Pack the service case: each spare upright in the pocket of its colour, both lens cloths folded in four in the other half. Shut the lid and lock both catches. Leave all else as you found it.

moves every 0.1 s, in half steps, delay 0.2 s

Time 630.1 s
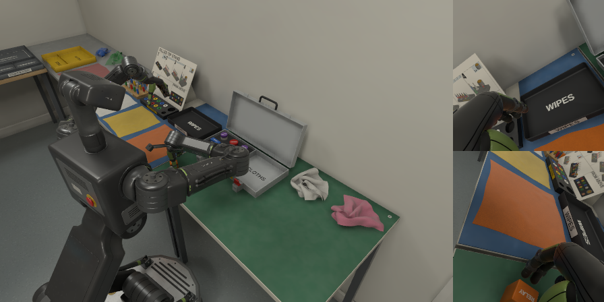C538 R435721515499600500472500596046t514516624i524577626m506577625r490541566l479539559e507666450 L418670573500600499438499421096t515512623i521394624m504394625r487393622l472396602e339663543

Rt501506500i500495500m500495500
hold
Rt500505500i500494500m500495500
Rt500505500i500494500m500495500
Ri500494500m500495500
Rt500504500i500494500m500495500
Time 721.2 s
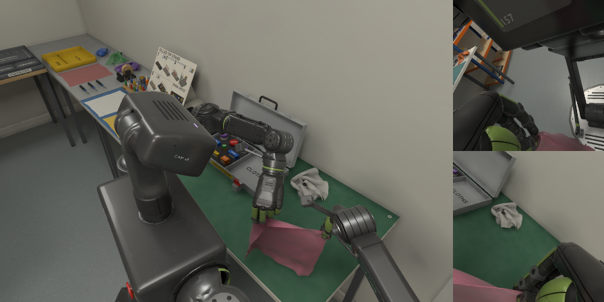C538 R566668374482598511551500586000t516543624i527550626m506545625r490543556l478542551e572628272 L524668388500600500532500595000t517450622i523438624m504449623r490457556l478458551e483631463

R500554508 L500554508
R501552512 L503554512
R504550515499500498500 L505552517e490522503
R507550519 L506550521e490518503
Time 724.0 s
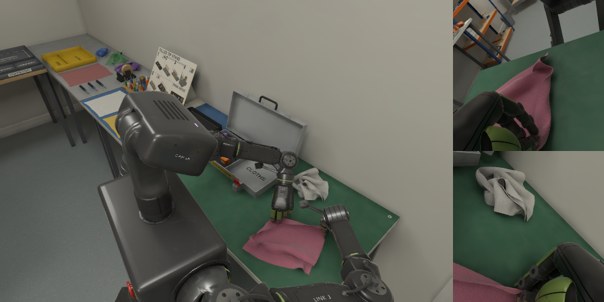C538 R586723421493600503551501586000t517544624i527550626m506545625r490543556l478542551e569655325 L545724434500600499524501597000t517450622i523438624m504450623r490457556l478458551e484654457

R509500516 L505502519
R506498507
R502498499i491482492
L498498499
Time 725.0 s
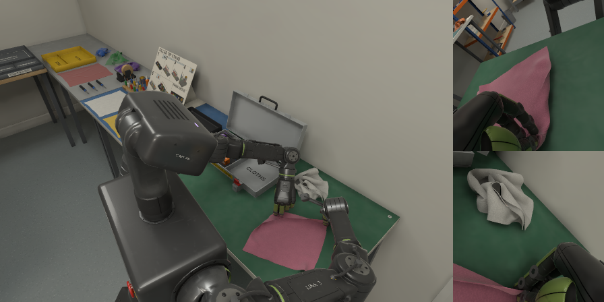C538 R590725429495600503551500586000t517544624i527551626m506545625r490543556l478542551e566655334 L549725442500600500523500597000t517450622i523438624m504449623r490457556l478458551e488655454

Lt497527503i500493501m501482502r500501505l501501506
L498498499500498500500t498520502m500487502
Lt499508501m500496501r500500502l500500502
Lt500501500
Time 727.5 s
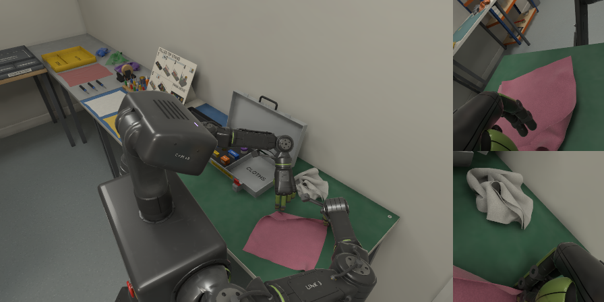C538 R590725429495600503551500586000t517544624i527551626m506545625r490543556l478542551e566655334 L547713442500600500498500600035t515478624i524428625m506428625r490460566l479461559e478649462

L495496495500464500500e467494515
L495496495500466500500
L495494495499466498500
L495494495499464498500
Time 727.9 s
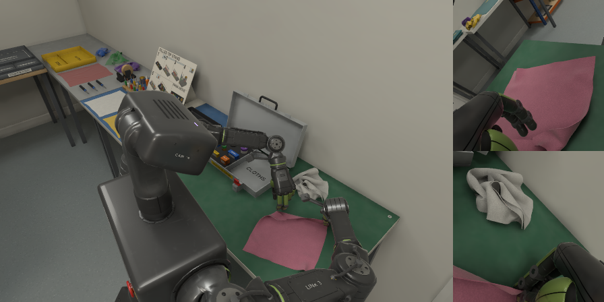C538 R590725429495600503551500586000t517544624i527551626m506545625r490543556l478542551e566655334 L546712442499600500471500596035t515478624i524428625m506428625r490460566l479461559e470648466

L495494495500464500500
L495494495500466500500
L495494495500466500500
L495494495500464500500
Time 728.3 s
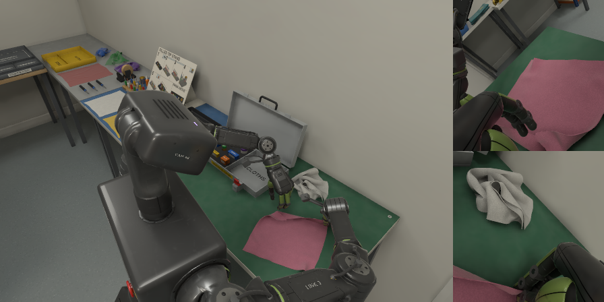C538 R590725429495600503551500586000t517544624i527550626m506545625r490543556l478542551e566655334 L545711441500600500447500585035t515478624i524428625m506428625r490460566l479461559e463647469

L495494495502464499500e475486509
L495494495502464499500
L495494495499464498500
L495494495499466498500
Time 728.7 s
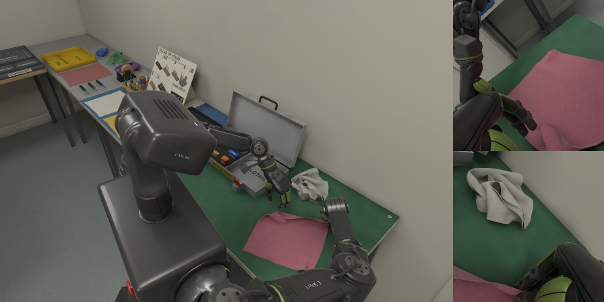C538 R590725429495600503551500586000t517544624i527550626m506545625r490543556l478542551e566655334 L544711441499600501427499568035t515478624i524428625m506428625r490460566l479461559e457645471

L495494495500466500500
L496494495500464500500
L495496495500464500500e488492503
Rm499494496 L494494493500464500500
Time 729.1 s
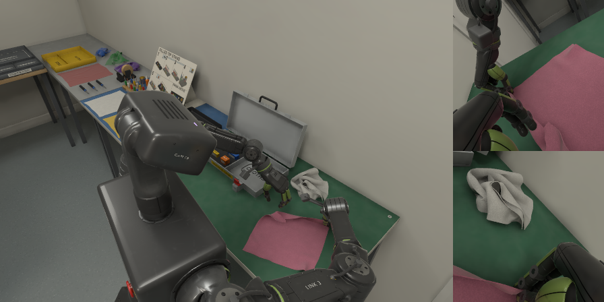C538 R590725429495600503551500586000t518545624i527551626m505542623r490543556l478542551e566655334 L544710441500600500413500550035t515478624i524428625m506428625r490460566l479461559e452643472

L494494493500464500500
L495494495500464500500
L495494495500464500500
L495496495500466500500
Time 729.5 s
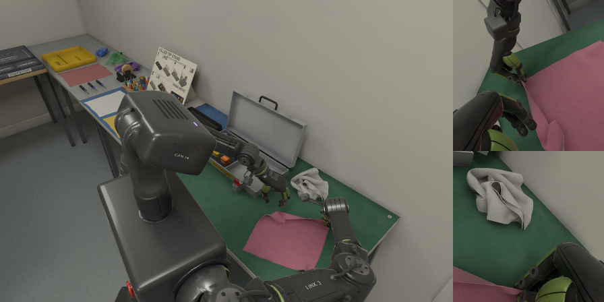C538 R590725429495600503551500586000t518545624i527551626m505539621r490543556l478542551e566655334 L542709440500600500402500522035t515478624i524428625m506428625r490460566l479461559e450642473

L497494497500468500500
L496496495500474500500
L498496494502480499500
L497496497502486499500e504498501
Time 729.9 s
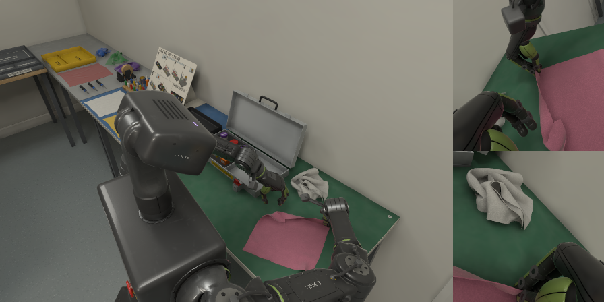C538 R590725429495600503551500586000t518545624i527551626m505539621r490543556l478542551e566655334 L542709440500600500400500498035t515478624i524428625m506428625r490460566l479461559e449645472

L497496497500492500500
hold
hold
hold
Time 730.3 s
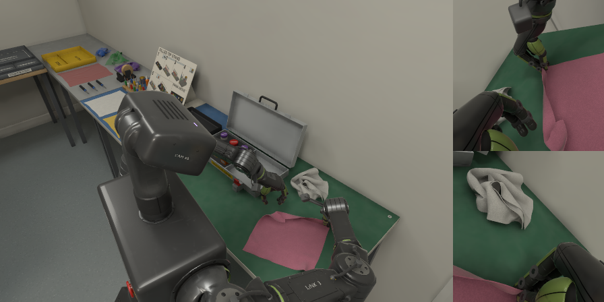C538 R590725429495600503551500586000t518545624i527551626m505539621r490543556l478542551e566655334 L541708439500600500401500489035t515478624i524428625m506428625r490460566l479461559e450645472

L504502491t500495500i500504500m500505500
L508504483
L514508475500498500500i500504500m500505500
L517510470t500497500i500504500m500505500
L518512466500498500500t500497500i500504500m500505500
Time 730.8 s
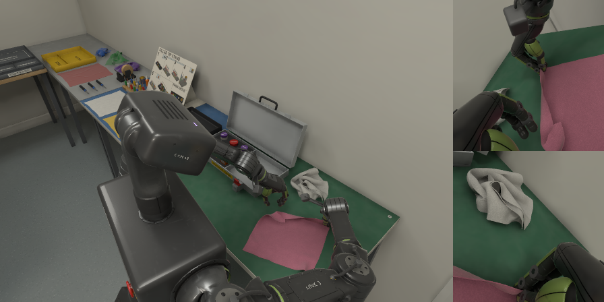C538 R590725429495600503551500586000t518545624i527551626m505539621r490543556l478542551e566655334 L543709437500600500401500489026t515474624i524432625m506433625r490460566l479461559e451646472

L518512466500498500500t500497500i500504500m500505500
L520512466500496500500t500496500i500504500m500505500
L520512466i500504500m500505500
L518512466502498499500t500496500i500505500m500504500
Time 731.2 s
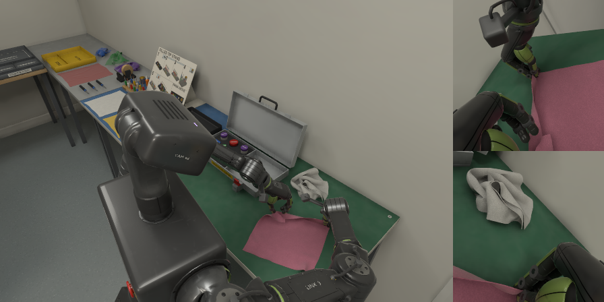C538 R590725429495600503551500586000t518545624i527551626m505539621r490543556l478542551e566655334 L547712431500600500401500487018t515470624i524437625m506439625r490460566l479461559e457649470

L516514469502498499500t500496500i500505500
L513520473t500496500
L511524478500498500500t500499500i500501500m500501500
L508528483t500495498i499502499m500503498r500500499l500500499
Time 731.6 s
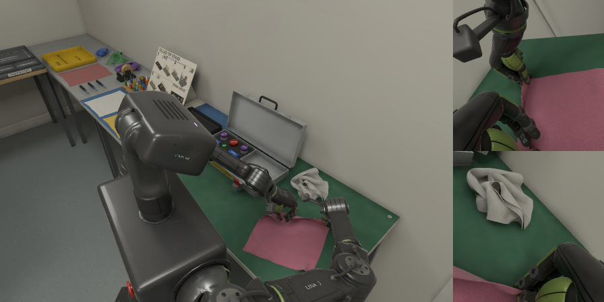C538 R590725429495600503551500586000t518545624i527551626m505539621r490543556l478542551e566655334 L551716424500600500401500485008t515466624i524443625m506443625r490460566l479461559e464654467

L505532488t500498500i500501500m500500499r500499500l500500501e512514490
L502532493t500497499i500502499m500501499l501500500
L501526496t501493498i500504499m500503499r500500498l501500498
L499520496t501489496i499505498m499506498r500500497
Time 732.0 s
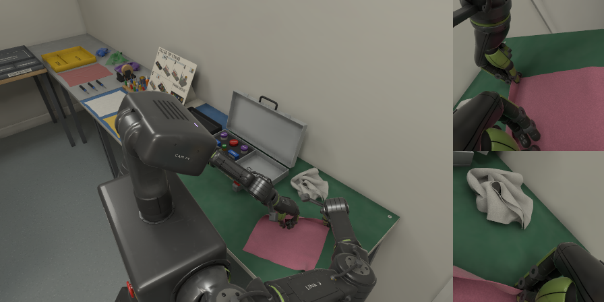C538 R590725429495600503551500586000t518545624i527551626m505539621r490543556l478542551e566655334 L552723421500600500401500484002t515462624i523444625m506445624r490460566l479461560e468658464

L499514496t501492498m499504499r500500497l500500497
Lt499506502i500497501m500496502r500500502l500500502
L499500498r500500502l500500502
Lr500500502
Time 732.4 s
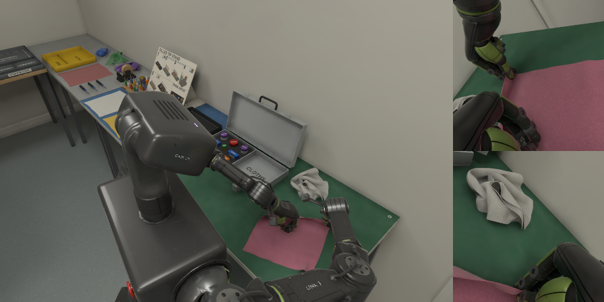C538 R590725429495600503551500586000t518545624i527551626m505539621r490543556l478542551e566655334 L553727421500600500401500484000t516457622i523447624m505448624r490460563l479461557e468660463

Lt500502501r500500501l500500501
hold
L497496505
L495496512
L493498519
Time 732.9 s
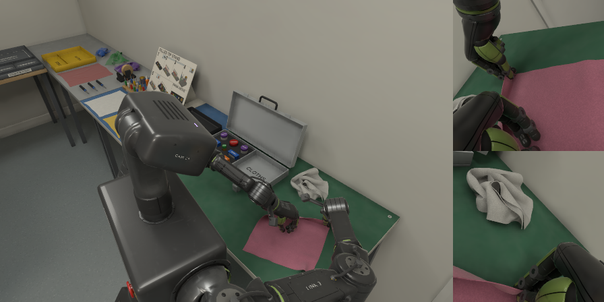C538 R590725429495600503551500586000t518545624i527551626m505539621r490543556l478542551e566655334 L553727421500600500401500484004t515463624i523444625m506444625r490460566l479461560e468660463

L492498523
L491498527
L492496529
L492498529
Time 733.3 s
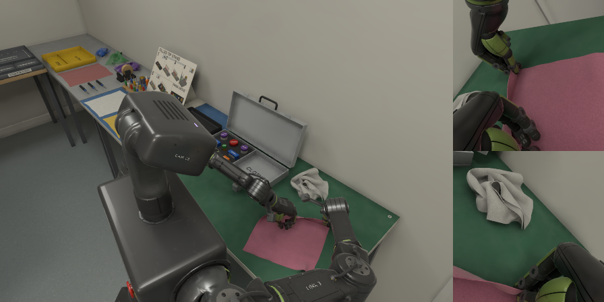C538 R590725429495600503551500586000t518545624i527551626m505539621r490543556l478542551e566655334 L551727426500600500401500484004t515463624i523444625m506444625r490460566l479461560e465659464

L491498527
L489498528
L491496527
L491498527e488482510
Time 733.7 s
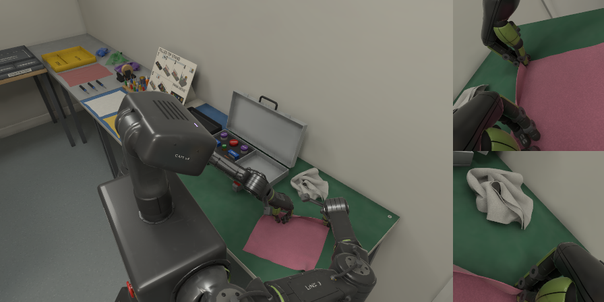C538 R590725429495600503551500586000t518545624i527551626m505539621r490543556l478542551e566655334 L550727432500600500401500484004t515463624i523444625m506444625r490460566l479461560e461657466

L491498527e488486508
L491498527e485490506
L489498528e485492506
L491496527e487492506
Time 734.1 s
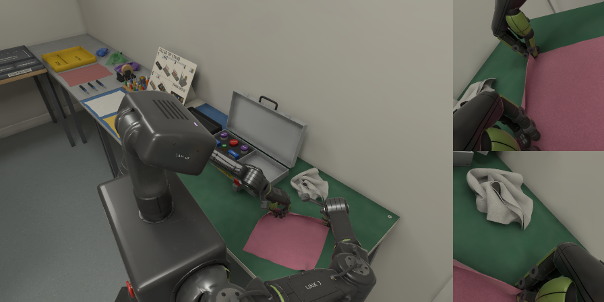C538 R590725429495600503551500586000t518545624i527551626m505539621r490543556l478542551e566655334 L548727439500600500401500484004t515463624i523444625m506444625r490460566l479461560e458655468

L492498529e487492506
L491498527e489490505
L489498528e489490505
L491498527e489490505
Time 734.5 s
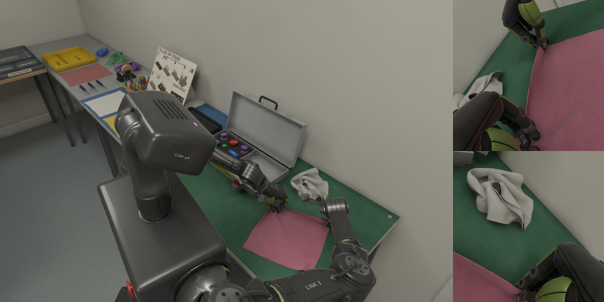C538 R590725429495600503551500586000t518545624i527551626m505539621r490543556l478542551e566655334 L546727446500600500401500484004t515463624i523444625m506444625r490460566l479461560e454653469

L491498527
L492496529
L493494527
L492492523
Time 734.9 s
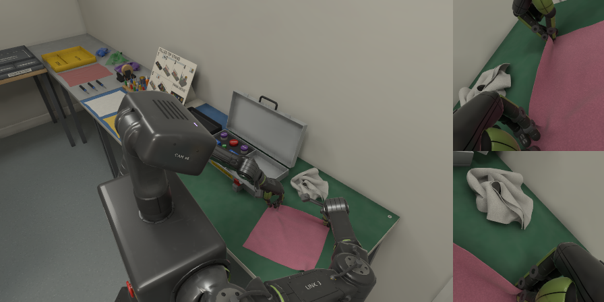C538 R590725429495600503551500586000t518545624i527551626m505539621r490543556l478542551e566655334 L544727451500600500401500484004t515463624i523444625m506444625r490460566l479461560e452651470

L493488519
L495480512
L497474505
L498468501
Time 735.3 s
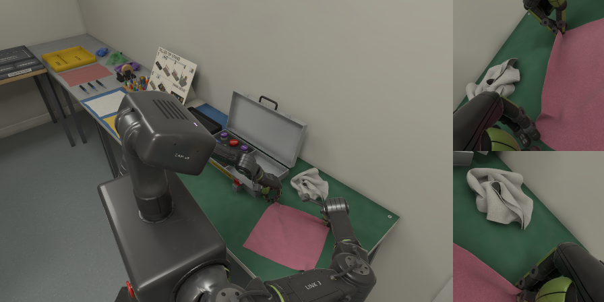C538 R590725429495600503551500586000t518545624i527551626m505539621r490543556l478542551e566655334 L543725457500600500401500484004t515463624i523444625m506444625r490460566l479461560e449649471

L498468499
L499470498499500498500
L499474498
L497480497
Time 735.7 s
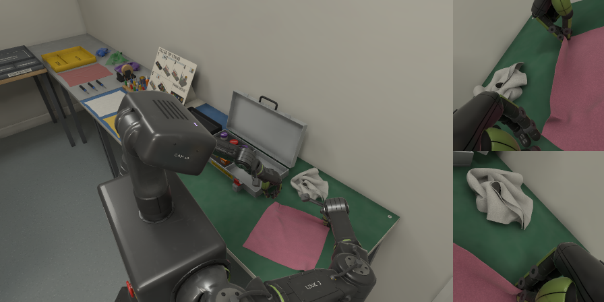C538 R590725429495600503551500586000t518545624i527551626m505539621r490543556l478542551e566655334 L542719458500600500401500484004t515463624i523444625m506444625r490460566l479461560e447646472

L499484496
L499490498
hold
hold
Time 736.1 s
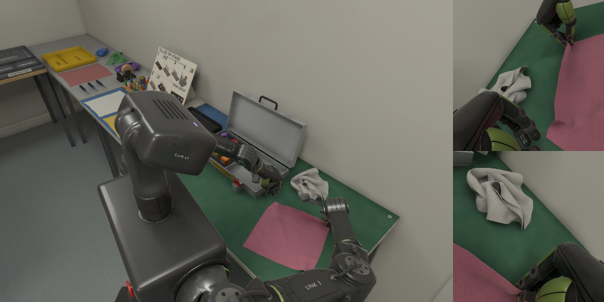C538 R590725429495600503551500586000t518545624i527551626m505539621r490543556l478542551e566655334 L542716458501600500401501484004t515463624i523444625m506444625r490460566l479461560e446644473

hold
L504504491t500512500i500488500m500488500
L508510485t500518500i500482500m500484500
L511516480501498502500m500485500
L513518478i500492500
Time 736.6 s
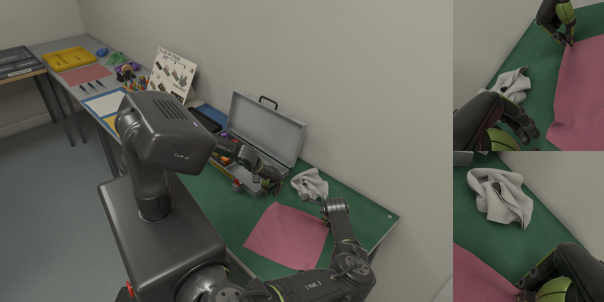C538 R590725429495600503551500586000t518545624i527551626m505539621r490543556l478542551e566655334 L543716458501600500401501484009t515465624i523441625m506441625r490460566l479461560e447644472

L515522471
L515522473e529514492
L514520475500498500500
L513516478
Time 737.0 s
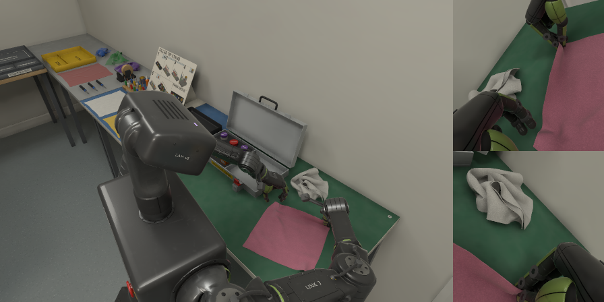C538 R590725429495600503551500586000t518545624i527551626m505539621r490543556l478542551e566655334 L546721453500600500401500483039t515480624i523426625m506426625r490460566l479461560e451648471

L509512481
L506506486
L502502493
hold
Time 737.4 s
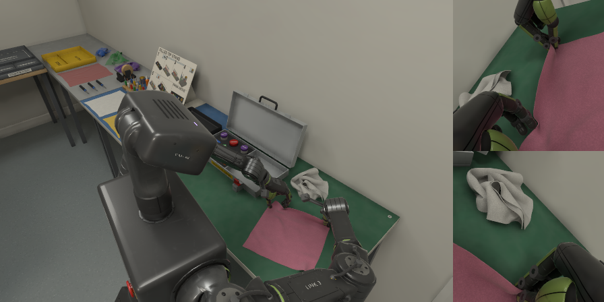C538 R590725429495600503551500586000t518545624i527551626m505539621r490543556l478542551e566655334 L549725449500600500402500482040t515481624i523426625m506426625r490460566l479461560e455651470

L499498498
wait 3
L499502496
L499506496
L499508498
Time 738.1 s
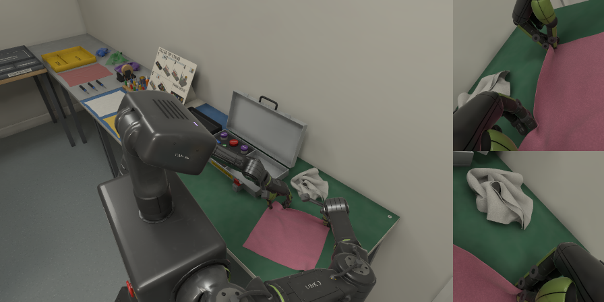C538 R590725429495600503551500586000t518545624i527551626m505539621r490543556l478542551e566655334 L549725449500600500402500482040t515481624i523426625m506426625r490460566l479461560e456651470

L499506498
L499506498502500499500
L499508496
L499508496
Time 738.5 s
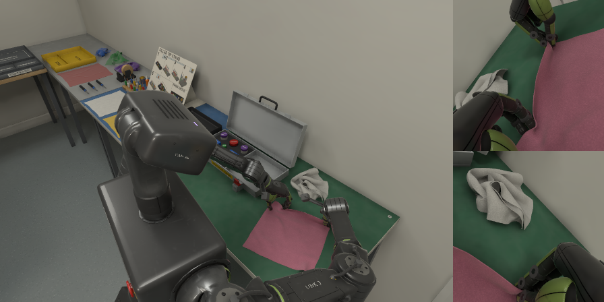C538 R590725429495600503551500586000t518545624i527551626m505539621r490543556l478542551e566655334 L549727449500600500402500482040t515481624i523426625m506426625r490460566l479461560e456652469

L498498499
hold
hold
hold
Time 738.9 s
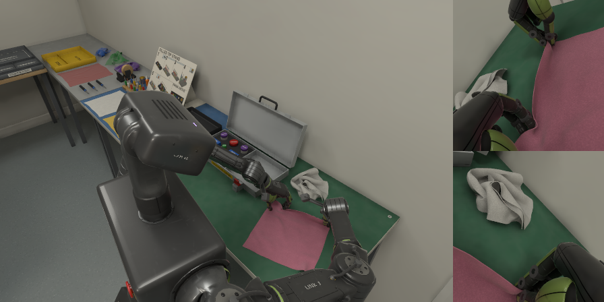C538 R590725429495600503551500586000t518545624i527551626m505539621r490543556l478542551e566655334 L549728448500600500402500482040t515481624i523426625m506426625r490460566l479461560e457653469

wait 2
Lt500494500i500504500m500505500
L499500496i500510500
L499502496i500506500m500505500
L499504498t500495500i500505500m500505500
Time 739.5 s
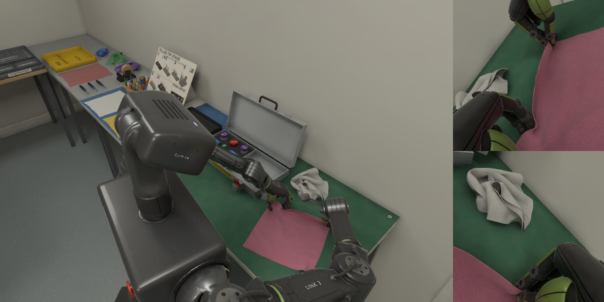C538 R590725429495600503551500586000t518545624i527551626m505539621r490543556l478542551e566655334 L549728449500600500402500482039t515480624i523427625m506427625r490460566l479461560e456653469

Li500503500m500505500
L499506498t501495499i500502499m500502499
Lt502482496i499508498m500507497r500500498l500500498
Lt503471491i498513496m500511495r500500497
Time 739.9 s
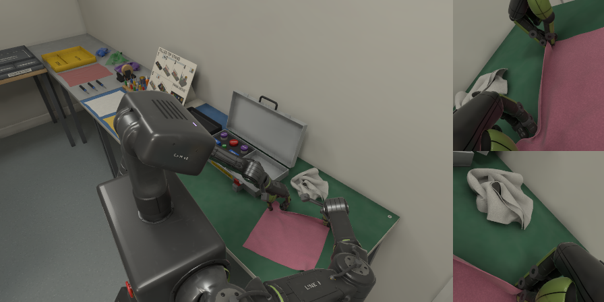C538 R590725429495600503551500586000t518545624i527551626m505539621r490543556l478542551e566655334 L549728448500600500402500482029t515478625i524434625m506434625r490460566l479461560e456653469

Lt503468489i498513496m500512495l501500497
Lt502483494i499508498m500507498r500500497
Lt500494498i500504499m500503500r500500497l501499498
L498502499t500498500i500502500m499501501r500500497l500500498
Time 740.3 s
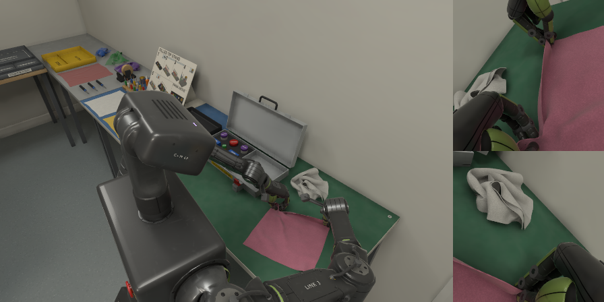C538 R590725429495600503551500586000t518545624i527551626m505539621r490543556l478542551e565655334 L549729448500600500402500482000t516458620i522443623m506443621r490460563l479461557e457653469

L497504497t499501501i500501500m500500501r500500497l500500498
Lt499503502i501500501m500500501l500500498
Lt499504502r500499498l500499498
L497504497t499505502i501499501m500499501
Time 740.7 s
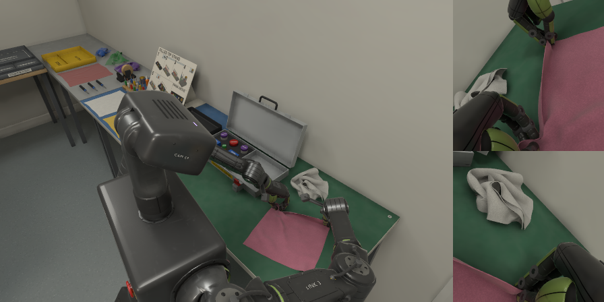C538 R590725429495600503551500586000t518545624i527551626m505539621r490543556l478542551e566655334 L549729449500600500402500482001t516459621i522444623m506443623r490460560l479461554e456653469

Lr499499500l500499500
Lt499505502i500498501r499499502l500500502
Lt499506502m500499501r500500503l500501503
Lt500502501i500500501m500501500r500500503
Lt501492497i500505499m500506498
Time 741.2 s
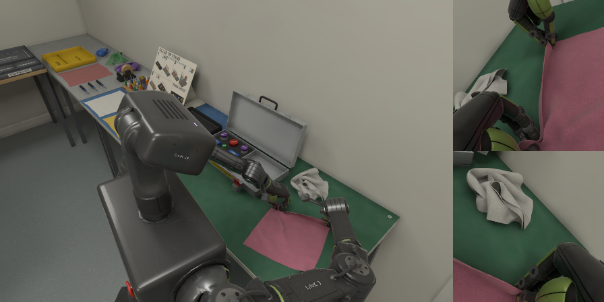C538 R590725429495600503551500586000t518545624i527551626m505539621r490543556l478542551e566655334 L549728448500600500402500482002t516460622i523445624m506443624r490459559l478460554e456653469

L495504497t502482492i499510496m499511495r500500499l501499499
L495504497t502477489i498512495m499512494r500500497l501499498
hold
Lm499511495r500499497l500500498
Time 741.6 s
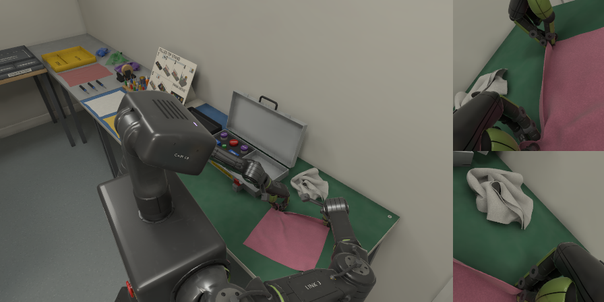C538 R590725429495600503551500586000t518545624i527551626m505539621r490543556l478542551e566655334 L549728449500600500402500482000t516460622i524446624m506446623r490459561l479460555e456653469

Lt502477489i497512495l500500498
Li497513495r500499498l500499498
Lm500511494
Lr500499499l500499499
Lt503476489m501511494
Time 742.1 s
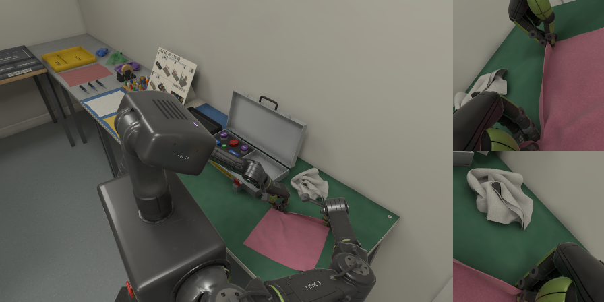C538 R590725429495600503551500586000t518545624i527551626m505539621r490543556l478542551e566655334 L549728448501600500402501482000t515459622i523446624m504447624r490458557l478459552e456653469

hold
Li498513495
Li498514494m499512494
Lt503475488m499512494
L497504497
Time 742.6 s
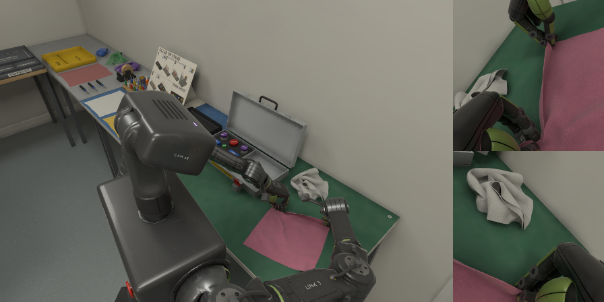C538 R590725429495600503551500586000t518545624i527551626m505539621r490543556l478542551e565655334 L549728448501600500402501482000t516459622i523446625m506447624r490457556l478458551e456653469

hold
R499494496 L496500495501498502500m501511494
R498492494 L496496495501494502500
R498488492499500498500 L496490495500492500500i495514494
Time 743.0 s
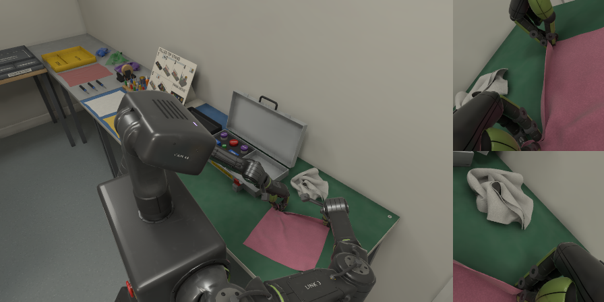C538 R590725429495600503551500586000t518545624i527551626m505539621r490543556l478542551e566655334 L549728449500600500402500482000t517459622i525447625m505448624r490457556l478458551e456653469

R496484493 L496482493500490500500t501474488m497512494
R494480493499500498500 L496478495500486500500i495515494
R493480491 L498476494500486500500
R495482491499500496500 L498476494500486500500i498517493
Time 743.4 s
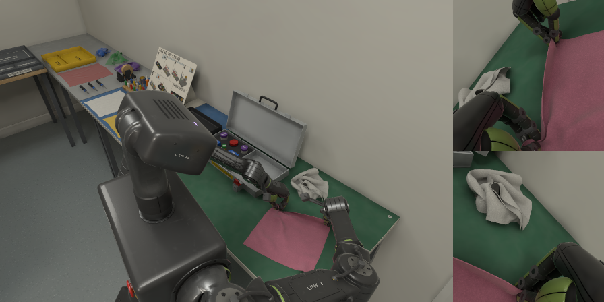C538 R590723428496600502551500586000t518545624i527551626m505539621r490543556l478542551e567654333 L549727448500600500403500476000t517459623i523445625m507449624r490457556l478458551e456653469

R496482493 L498476494502486499500
R496482493498500499500 L499476496502486499500
R496482493498500499500 L498476494500488500500m501512493
R494482493499500498500 L498478494501488502500
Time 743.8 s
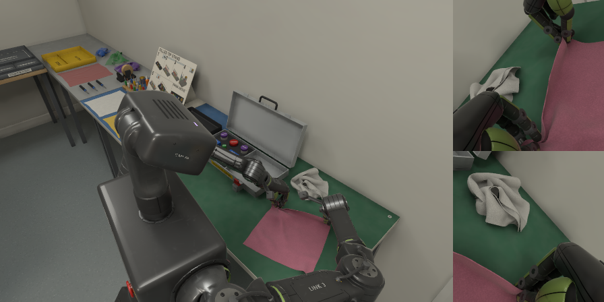C538 R589719427498600502551500586000t518545624i527551626m505539621r490543556l478542551e568652331 L548722448500600500406500466000t516458623i525447625m504450624r490457556l478458551e456653469

R496484493499500498500 L498482494501490502500t502474487
R498488492 L498486494500492500500
R496492495 L499488496500494500500
R497494497 L499492498500496500500
